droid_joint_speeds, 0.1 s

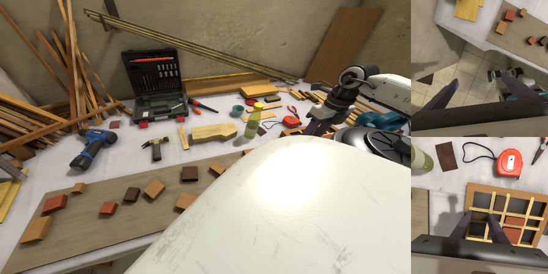R joints 92 139 -91 110 -92 91 3, 81 -622 51, 0 0 -100, -53 -85 0, 49. L joints 117 74 -85 120 113 -112 51, 330 330 225, 0 0 -100, 0 -100 0, 128. Torso joints 359. Base. Camera 125 -59 460, 48 -51 -71, -73 -68 0

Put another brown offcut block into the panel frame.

[0.00, 0.00, 0.00, 0.00, 0.00, 0.00, 0.00, 0.50, 0.00, 0.00, 0.00, 0.00, 0.00, 0.00, 0.00, 0.00, 0.000, 0.000, 0.000, 0.00]
